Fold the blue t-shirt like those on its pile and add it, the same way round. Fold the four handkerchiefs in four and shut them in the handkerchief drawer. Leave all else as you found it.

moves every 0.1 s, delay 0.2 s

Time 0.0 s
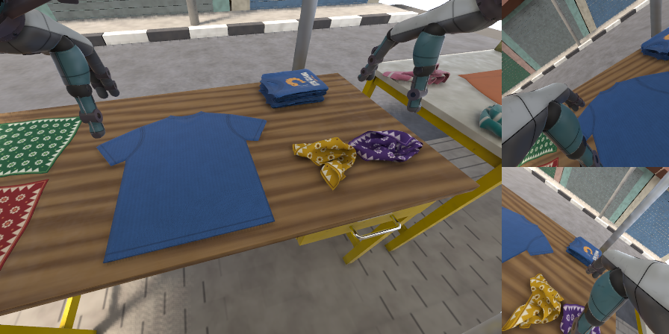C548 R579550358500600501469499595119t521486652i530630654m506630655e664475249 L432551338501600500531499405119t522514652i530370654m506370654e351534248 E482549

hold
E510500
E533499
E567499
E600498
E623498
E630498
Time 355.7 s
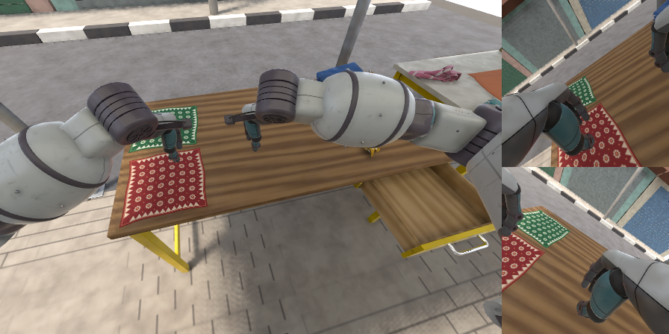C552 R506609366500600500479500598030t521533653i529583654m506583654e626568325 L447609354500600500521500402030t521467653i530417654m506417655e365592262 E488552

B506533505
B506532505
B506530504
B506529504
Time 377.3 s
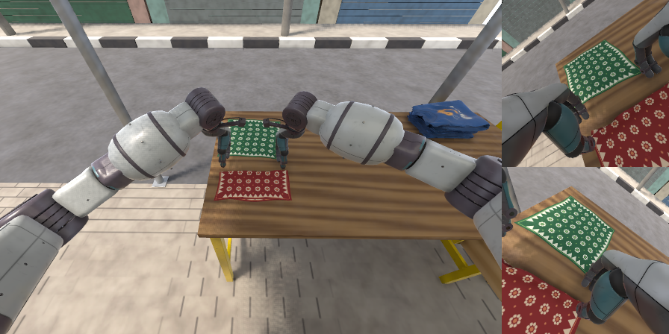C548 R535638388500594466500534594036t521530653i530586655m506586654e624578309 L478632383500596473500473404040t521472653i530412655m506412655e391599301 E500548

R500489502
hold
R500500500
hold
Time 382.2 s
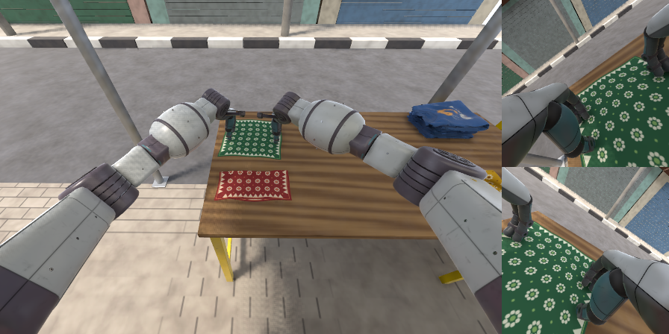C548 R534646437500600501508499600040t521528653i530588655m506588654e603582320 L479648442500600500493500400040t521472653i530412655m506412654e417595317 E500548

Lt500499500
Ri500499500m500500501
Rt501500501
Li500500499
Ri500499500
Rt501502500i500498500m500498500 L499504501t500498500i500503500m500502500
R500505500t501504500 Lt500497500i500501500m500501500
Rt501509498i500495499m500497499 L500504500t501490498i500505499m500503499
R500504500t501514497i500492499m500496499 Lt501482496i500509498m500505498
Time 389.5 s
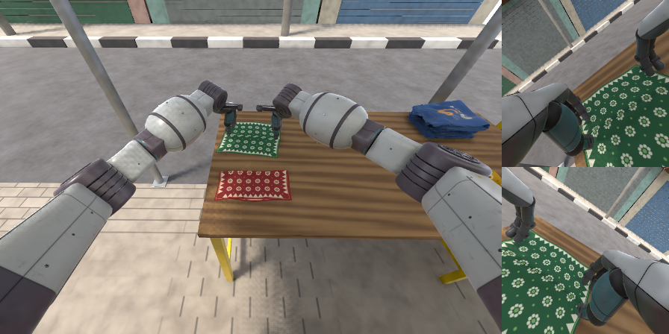C548 R533639436500600500509500600044t520526653i531592656m506589654e604580320 L479641442500600500484500401034t521469653i530415655m506415654e415592318 E500548

L500502499
R500502499i499499500
hold
R500501499 L500501500
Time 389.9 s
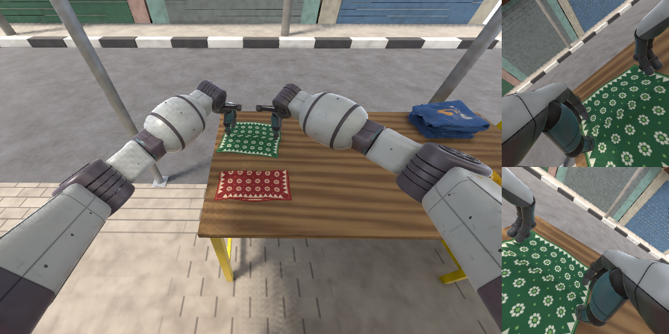C548 R533639436500600500509500600045t521525653i531591655m506590655e604580320 L479641442500600500483500401038t521471653i530413655m506413654e415592318 E500548

R500501499 L500502499
R500502498
hold
R501503499 L500503500
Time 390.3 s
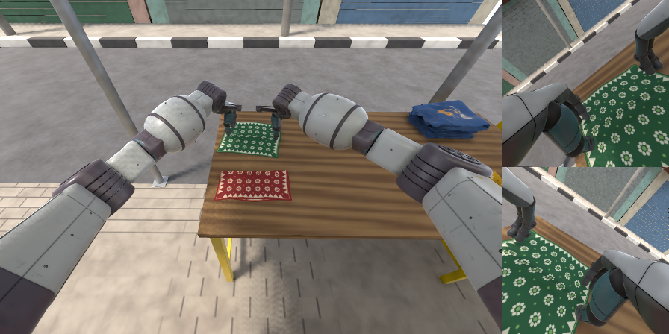C548 R533639435500600500509500600044t521525653i530590655m506590655e604580320 L479641442500600500483500401038t521471653i530413655m506413654e415592317 E500548

R500505500 L500505500
R500507500 L500507500
R500507500 L500507500
R500507500 L500508500
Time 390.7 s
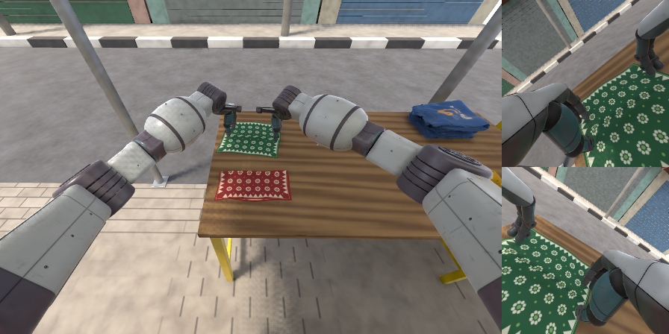C548 R533640435500600500509500600044t521525653i530590655m506590655e604581319 L479642442500600500483500401038t521471653i530413655m506413654e415593317 E500548

R500507500 L500507500
R500505500 L500505500
hold
hold
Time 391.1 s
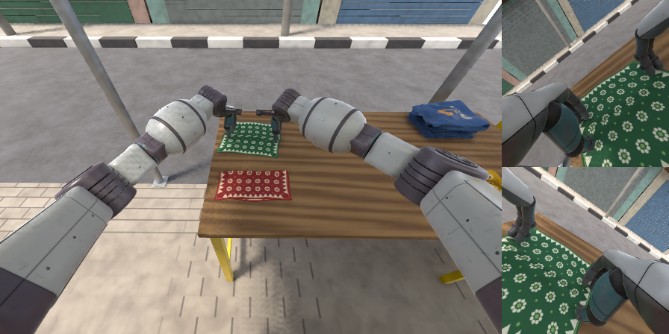C548 R533643435500600500509500600044t521525653i530590655m506590655e604582319 L479645442500600500483500401038t521471653i530413655m506413654e416594317 E500548

R499500500
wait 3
R500502500 L500502500
R500503500 L500503500
R500504500 L500504500
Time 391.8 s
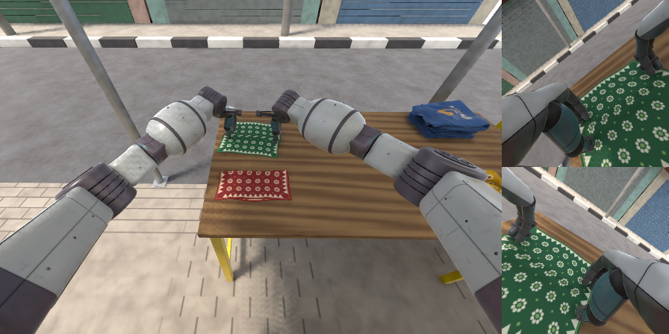C548 R533644435500600500509500600044t521525653i530590655m506590655e603582319 L479646442500600500483500401038t521471653i530413655m506413654e416594317 E500548

R500503500 L500503500
R500503499 L500504500
R500503499 L500504500
R500504500 L500504500
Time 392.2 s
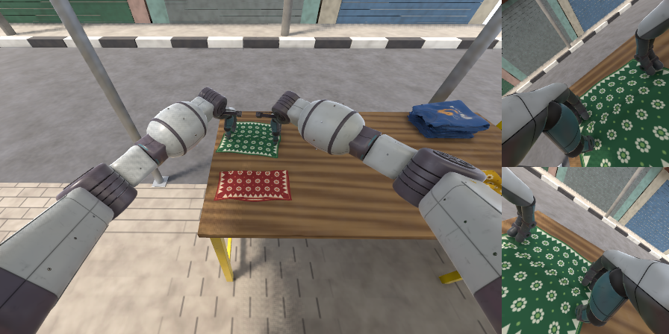C548 R533645435500600500509500600044t521525653i530590655m506590655e603583319 L479647442500600500483500401038t521471653i530413655m506413654e416595316 E500548

R500505500
hold
L500505500i501500500
hold
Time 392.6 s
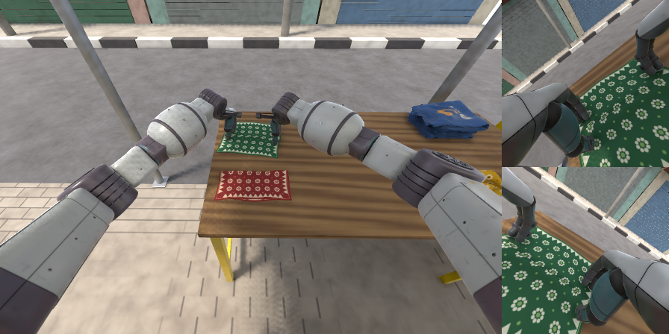C548 R533645435500600500509500600044t521525653i530590655m506590654e603583319 L479648442500600500483500401038t521471653i529413655m506413654e416595317 E500548

Lt501501500
hold
Ri501501499
Rt500502500i500498499m500499500 Lt500499500i500501500m500501500
L501504500t500497500i500502500
Rt501507499i500494500m500498500 Lt501492499i500505499m500502500
Rt501512498i500491499m500496499 Lt501488497i499508498m500503499
Rt501517497i500489498m500494499 L500504500t501486497i499509498m500504499
Rt501517496i500489497m500493498 L500504500t501489498i500507499m500504499
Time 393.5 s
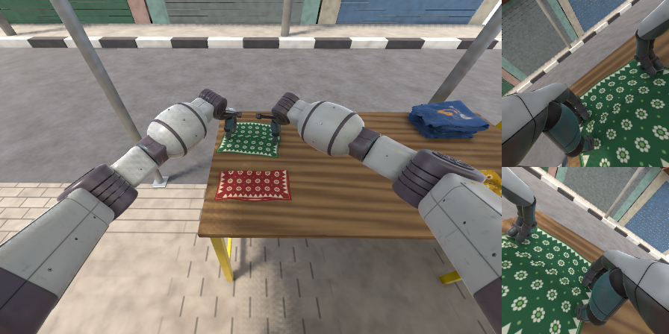C548 R533646435500600500509500600041t521527653i530588654m506589654e603583319 L479648442500600500483500401035t521469653i530415654m506414654e416595317 E500548

R500504500t501510498i500493499m500495500 Lm500503500
Rt500502500i500498500 Lt500498500m500502500
R500503499t499495502i500501501 L500504499t500502501i500500501m500502501
R501504499t499494502i500502501 Lt499504501i500499501m500501501
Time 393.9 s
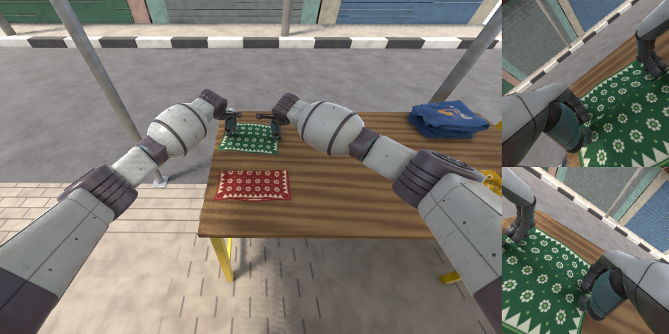C548 R533646435500600500509500600012t523546649i530575652m506582652e603584319 L479648442500600500483500401014t522455650i530423653m506419653e416595316 E500548

R501504500t499494502i500503501m500500501 Lt499505502
Rt500495502i500503502 L500505500
R500505500m500500502 Lt500503501i500498501
Rt500495501i500504501m500501501 Lt500504501
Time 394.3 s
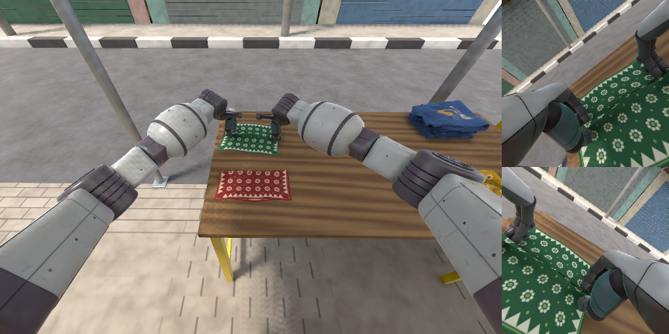C548 R533646435500600500509500600017t522541651i530576653m506580653e603584319 L479648442500600500483501401017t522459652i530423653m506420654e416595317 E500548

Rt500494501i500506501m500503501 Lt500506501i500496501m500499501
Rt500494501i500507501 Lt500506501i500495501m500498501
Rt500494501m500504501 Lt500506501i500495501
R501505500t499494501i500506501 Lt499506501i500495501m500498501
Rt500498501i500502501m500500501 Lt500503501i500497501
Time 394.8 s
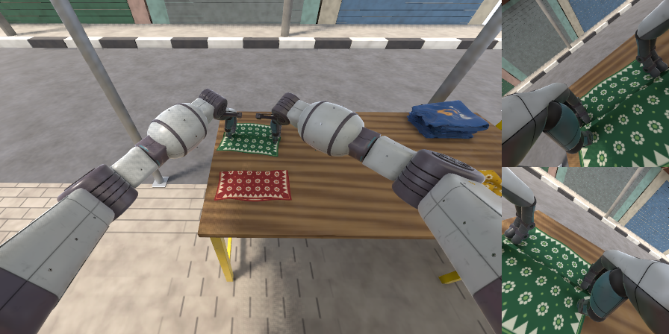C548 R533646435500600500509500600024t522536652i530580654m506581654e603584319 L479648442500600500483500401020t522462652i530422654m506420654e416595317 E500548

Rt500503499i500500501 L499505500t500498500i500501500m500501500
Rt500508499i500497500m500499500 Lt500493499i500504499m500502499
Rt501510498i500496499m500498499 Lt500492498
R501505500t501509498i500495498m500498499 Lt501491498i500505499m500503499
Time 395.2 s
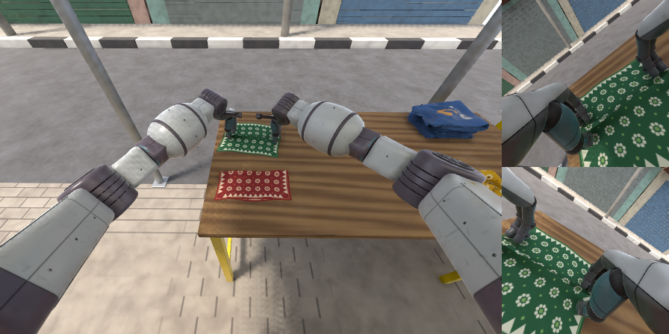C548 R533646435500600500509500600028t522533653i530582654m506582654e603584319 L479648442500600500483500401024t522464653i530420654m506419654e416595317 E500548

Rt501511497i500493498m500496499 Lt501489497i500506498m500503499
Rt501511497i500492498m500496499 Lt501488497i500508498m500504499
R500504499t501515495i500490497m500495499 Lt501487496i500509498m500505499
Rt501513496i500491498m500495499 Lt501487496i500510498m500505499
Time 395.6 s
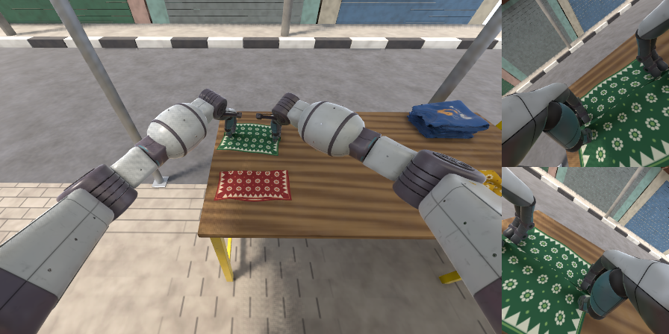C548 R533646435500600500509500600013t523545651i530576653m506579653e603584319 L479648442500600500483500401010t522454651i530425653m506423653e416595316 E500548

Rt501511496i500492498m500495499 L500504499t502487495i500510497m500506499
R500504500t501511496i500491497 L500505499t502488496
R500505500i500491497m500496499 Lt501490496i499508497
Rt500508497i500492498m500497500 Lt501492497i499507498m500503499
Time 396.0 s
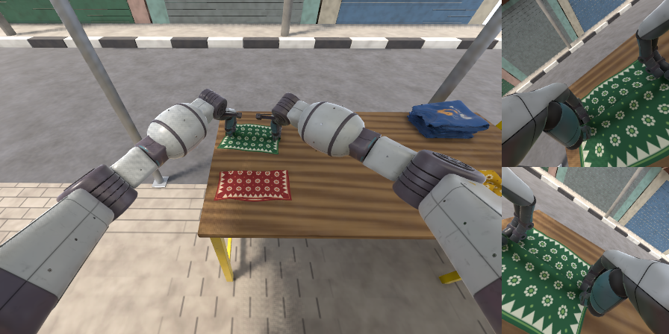C548 R533646435500600500509500600000t523552649i530572652m506574652e603584319 L479648442500600500483500401001t522449650i530429653m506427652e416595316 E500548

Rt500506498i500494498 Lt500495499i499505499m500502500
Rt500508498i499492498 Lt501494499i500506499
Rt500509497m500497499 L499506500t501492498i500507498m501503499
Rt500512496i499490497m500496499 Lt501488496i500510497m501505499
Rt501515494i500488496m501494498 L499506499t501486495i500511496m501506498
Rt501516494i500487496 Lt501484494i500512496m500507498
R501506499 Lt502482493i499514495m500507497
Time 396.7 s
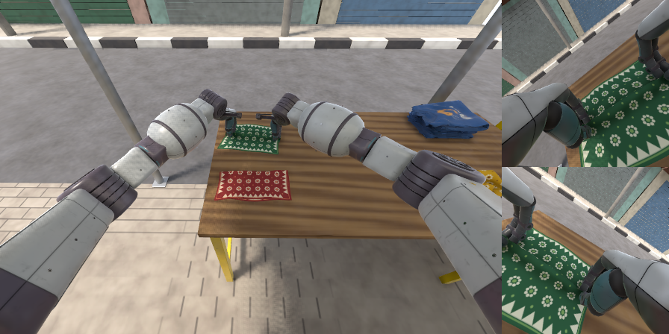C548 R533646435500600500509500600000t523552650i529572653m506573653e603584319 L479648442500600500483500401000t523449651i530429653m506428653e416595317 E500548

Ri500487495m500495498
R500506499t501517493i500486495m500494498 Lt502481492m500507497
R500505500 L499505500i500515494
hold
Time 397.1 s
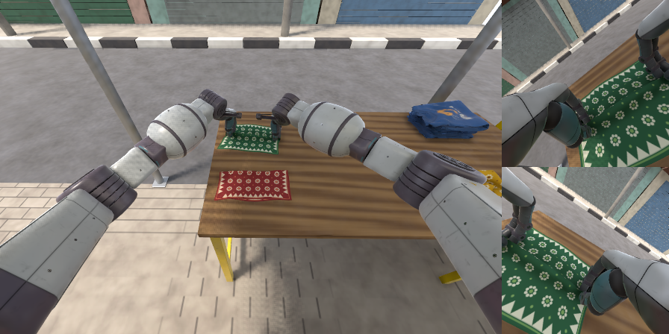C548 R533646435500600501509500600000t523552650i530572653m506572653e604584319 L479648441500600500483500401000t522449651i529430654m506431652e416596316 E500548

L499506500
Rt501518493
hold
Ri499485495m500494498
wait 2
Rt501519492m500494497
R501505500i500485494 L499505500
R501502501 L499502501
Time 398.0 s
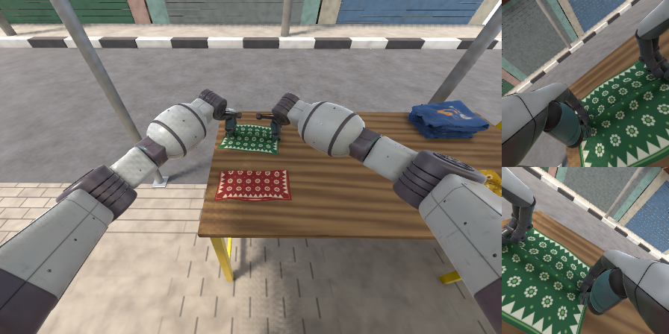C548 R533646435500600500509500600000t523551651i529571654m506570653e604584319 L479648441500600500483500401000t523449651i530430654m506433652e416596316 E500548

R501498501 L500498501
R501495502 L500495502
R501491503500501499500 L500491503500501501500
R501487504 L500487504
R500485506500500500500 L501485505
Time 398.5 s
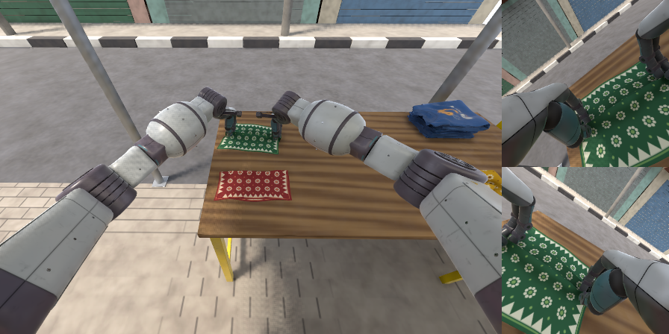C548 R533644435500600500509500600000t523551651i530571654m506570653e604583318 L479646441500600500483500401000t523449651i530430654m506433652e416595316 E500548

R501485507 L501485506
R501485507 L501486507
R501485507 L501485507
R501485507 L501484507
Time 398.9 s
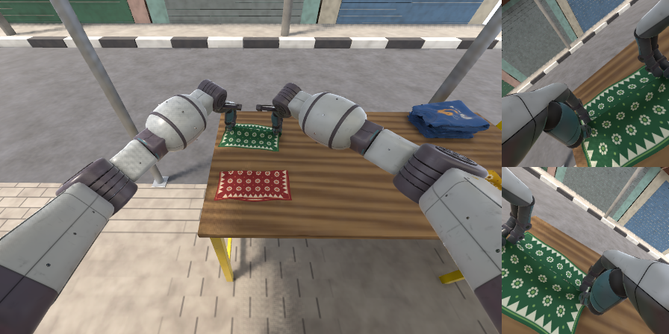C548 R534638437500600500510500600000t523551651i530571654m506570653e603581320 L479640444499600500482500402000t523449651i530430654m506433652e417592318 E500548

R501484507 L501483507
R501483508e497488506 L501483508
R501483509 L501482509
R501482509 L501483509
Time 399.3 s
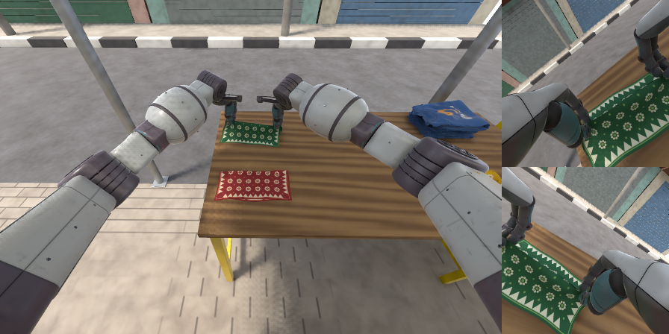C548 R534631440500600500510500600000t523552651i530571654m506570653e602578322 L480633447499600500482500402000t523449651i530430654m506433652e418588321 E500548

R501483508 L501483508
R501483508 L502483508
R501484507 L502484507
R501486506 L501487505
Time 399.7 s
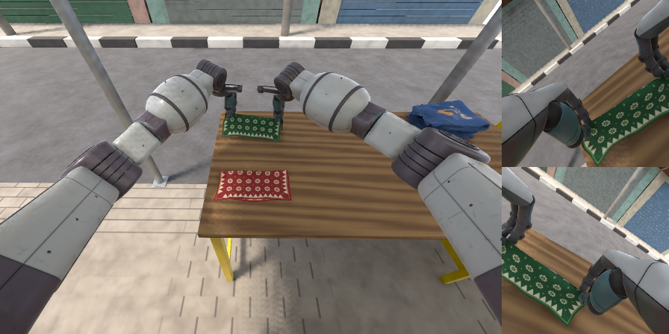C548 R534624444500600500510500600000t523552651i530571654m506570653e600573324 L480626450499600500482500402000t523449651i530430654m506433652e421584324 E500548

R501488505 L500487505
R500489504 L500489504e500490504
R500493502 L500493503
L499497501
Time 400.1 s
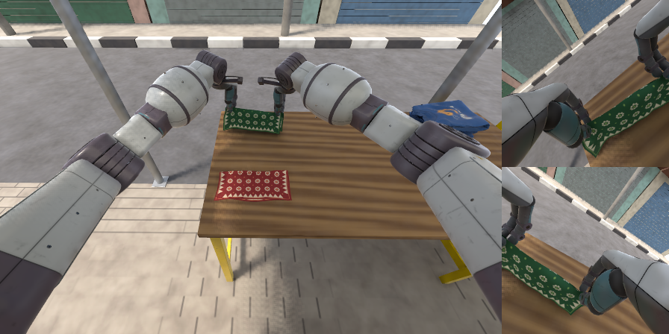C548 R535618446500600500510500600000t523552651i530571654m506570653e599570326 L480620453499600500482500402000t523449651i530430654m506433652e423580326 E500548

R500500500
hold
hold
hold
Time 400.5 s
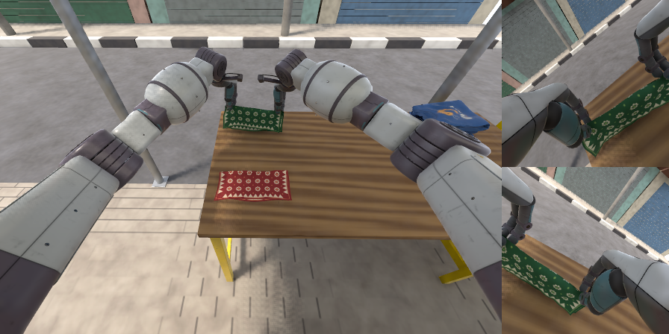C548 R534617447500600500510500600000t523552651i530571654m506570653e598569326 L480619453499600500482500402000t523449651i530430654m506433652e423578327 E500548

hold
R499503493 L500503493500500499500
R498505487501500500500 L499505486501500499500
R498507483e514505493 L497507483
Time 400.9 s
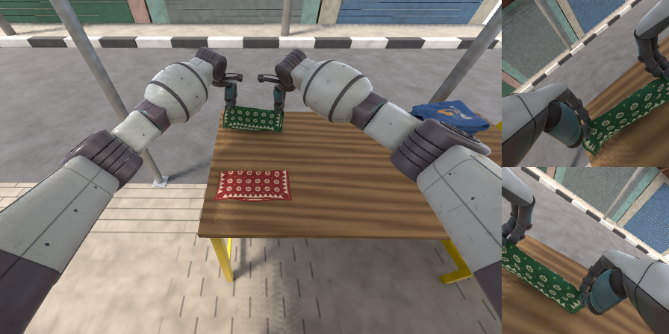C548 R534616446500600500510500600000t523552651i530571654m506570653e598569326 L480619453499600500482500402000t523449651i530430654m506433652e423578326 E500548

R497505483502500500500e514503493 L498505483502499499500
R498507482502500500500 L498507482502499499500
R498509481502500500500 L498510481503500499500
R498511481503500499500 L497511480503500500500
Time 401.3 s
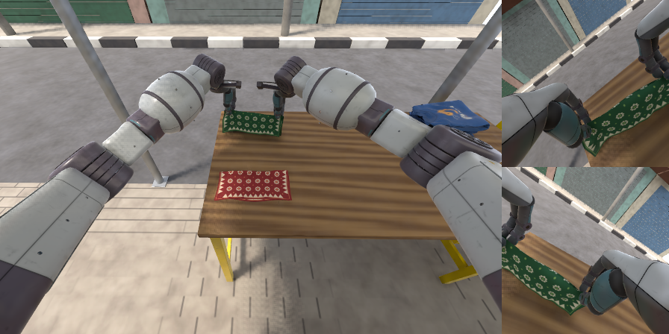C548 R534619440500600503510497599000t523552651i530571654m506570653e604571323 L480621446501600503483503401000t523449651i530430654m506433652e416583322 E500548

R497510481503500499500 L498511480503500500500
R497513481504500500500 L498512482503500499500
R498514483504500500500 L498515483504501499500
R498517483504500499500 L498516483504500499500
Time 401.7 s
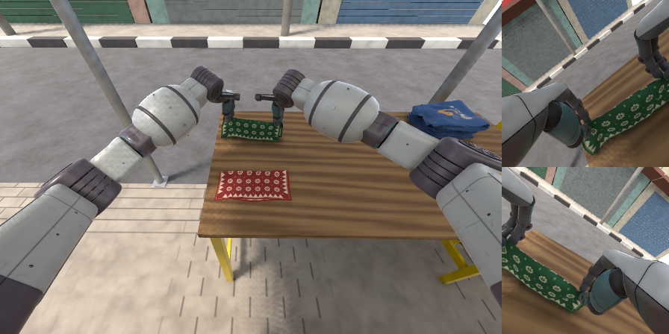C548 R533623432501600507510493599000t523552651i530571654m506570653e609576319 L479626438501600507483508402000t523449651i530430654m506433652e408590316 E500548

R498516484504500499500 L499516483504500499500
R498517483505500499500e511510489 L497517484504500500500
R498516484505500500500 L498517484505500500500
R498516484504500500500 L498515484505500499500
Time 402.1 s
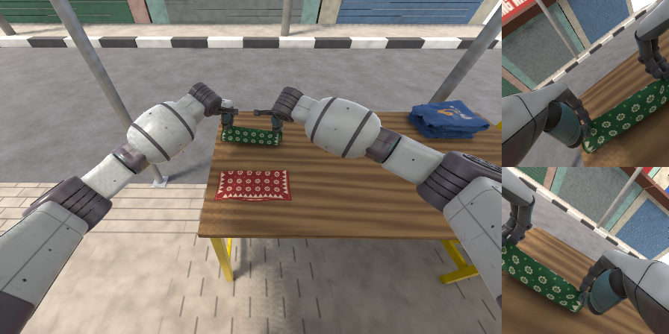C548 R532630425502599514510486599000t523552651i530571654m506570653e614581314 L478632431502599514483514402000t523449651i530430654m506433652e402597309 E500548

R499516484503500500500 L498515484504500499500e486511484
R498514484504500499500 L498515484503500499500
R498515484504500499500 L497516484503500500500
R498514484504500499500 L498515484504501500500
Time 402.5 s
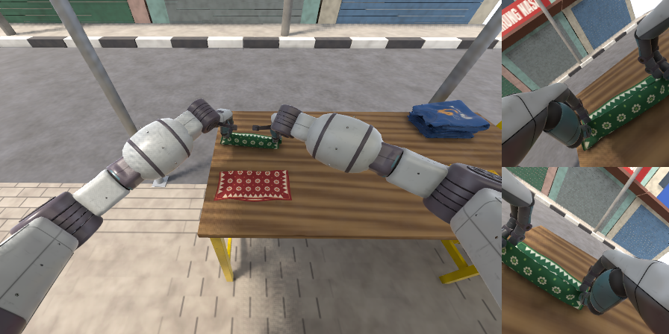C548 R531636418502598520510480597000t523552651i530571654m506570653e617585310 L477638425503598520484521404000t523448651i530430654m506433652e397603302 E500548

R499514485503500500500 L498514485504500499500
R498511487502500500500e505505493 L498511487
R498508489 L499508489501500500500
R499504494 L499504494
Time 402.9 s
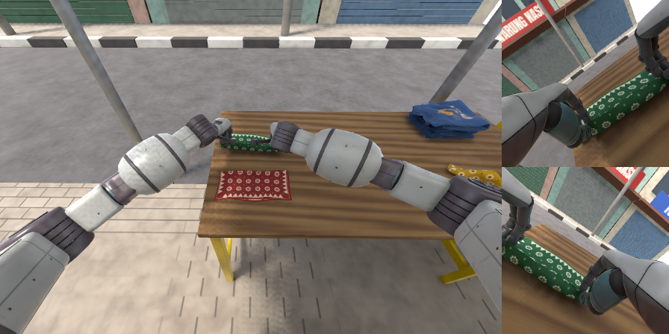C548 R530642412503597525510475596000t523552651i530571654m506570653e620590305 L476644419504597525484526405000t523448651i530430654m506433652e393608295 E500548

L500503497
R500500500
hold
Rt501519493
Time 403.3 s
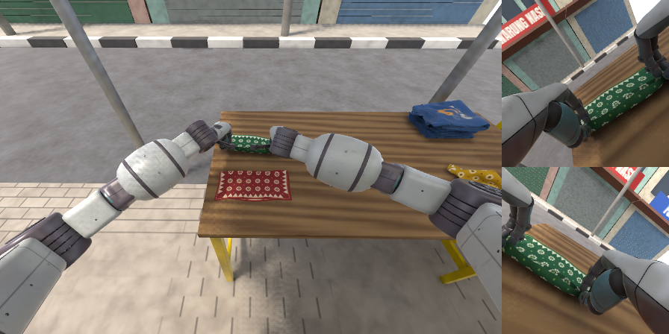C548 R530643410503597526509474596000t523552651i530571654m506570653e621591304 L476645416503596526483526405000t523448651i530430654m506433652e391609292 E500548

R500500497t501512496i499489496m501496499 L499499498t501488496i499511496m501501500
R499499495500499500500t499500500i500497499m500501500 L499499496t499500500i499503499m500497502
R499499494t498487502i500505500m500507501 L499499494499500500500t499512503i499494501m500490503
R499498494t498490502i500502500m500504501 L499498494t499510502i500497501m500494502
R500499495t499488502i500506501m500506501 L499498496t499512502i500493501m500493501
